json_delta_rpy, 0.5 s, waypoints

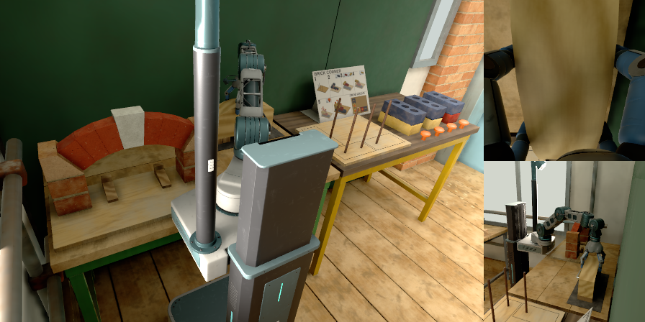R 621 -344 154, 0 0 -100, 70 -71 0, 131, tips 0 -75 157, 75 0 158, 0 75 158, -75 0 158. Base. Camera -624 424 783, 71 -45 -55, -50 -86 7

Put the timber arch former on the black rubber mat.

{"arm": {"position": {"x": 0.2, "y": -0.2, "z": 28.1}, "rotation": {"roll": 0.0, "pitch": 0.1, "yaw": 0.5}, "grip": 1.00, "thumb": {"thumb_x": 0.0, "thumb_y": -19.1, "thumb_z": -0.8}, "index": {"index_x": 18.4, "index_y": 0.0, "index_z": -0.7}, "middle": {"middle_x": 0.0, "middle_y": 19.2, "middle_z": -0.5}, "ring": {"ring_x": -18.5, "ring_y": 0.0, "ring_z": -0.7}}, "base": {"forward": 0.9, "left": 0.0, "turn_left": 0.0}}
